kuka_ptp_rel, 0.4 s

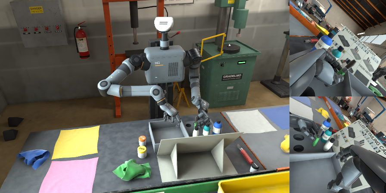R joints 42 60 -59 134 43 -62 38, 465 -36 972, 2 0 -100, 70 71 1, 74, tips 16 2 123, 28 92 125, 6 93 125, -13 40 67. L joints -36 19 -19 129 41 -7 49, 441 146 913, 53 -83 -17, -84 -54 -2, 10, tips 17 -31 124, 24 -57 126, 6 -57 124, -14 -43 56. Torso joints 695. Base. Camera 1511 -302 1782, -86 8 -50, 12 99 -4

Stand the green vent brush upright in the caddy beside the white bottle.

R: GRIP(74.5)
L: PTP_REL {A1 0.04, A2 0.14, A3 -0.07, A4 -0.15, A5 0.09, A6 0.22, A7 -0.03}
L: GRIP(12.4)
L: SET_thumb({thumb_x -2.0, thumb_y 22.8, thumb_z 7.6})
L: SET_index({index_x 1.0, index_y -15.2, index_z 5.4})
L: SET_middle({middle_x 0.0, middle_y -10.4, middle_z 4.1})
